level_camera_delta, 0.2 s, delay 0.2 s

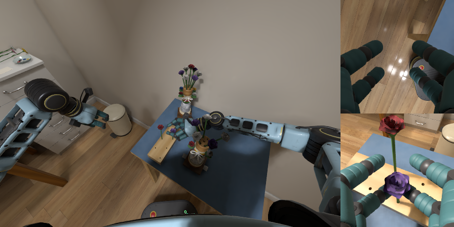R 5 535 323, -87 49 8, 11 4 99, 27, tips 18 -21 131, 19 21 131, -19 9 128, -19 -9 128. L -297 428 302, 6 95 30, 98 0 -19, 32, tips 19 24 131, 19 -24 131, -19 -24 131, -19 24 131. Base. Camera 649, 0 78 63, 100 0 0

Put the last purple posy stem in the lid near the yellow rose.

R502465502500499500499t500500500i500500500m500497499r500503499 L500500500500500500501t500501500i500499500m500500500r500500500 B500500500
